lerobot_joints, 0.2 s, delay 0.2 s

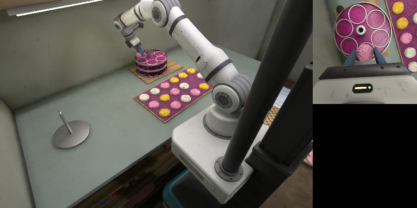R joints -4 54 59 -25 74 -69, 747 -45 958, -6 -42 -91, -99 15 0, 53. Torso joints 500. Base. Camera -183 499 1469, 61 -43 -67, -60 -80 -4
{"j1.pos": -3.9, "j2.pos": 54.3, "j3.pos": 59.2, "j4.pos": -25.4, "j5.pos": 73.7, "j6.pos": -68.7, "grip.pos": 48, "t1.pos": 499.8, "forward.pos": 0.0, "left.pos": 0.0, "turn_left.pos": 0.0}

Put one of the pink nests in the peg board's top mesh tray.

{"j1.pos": -3.8, "j2.pos": 54.6, "j3.pos": 61.0, "j4.pos": -25.8, "j5.pos": 71.6, "j6.pos": -67.8, "grip.pos": 46, "t1.pos": 499.7, "forward.pos": 0.0, "left.pos": 0.0, "turn_left.pos": 0.0}
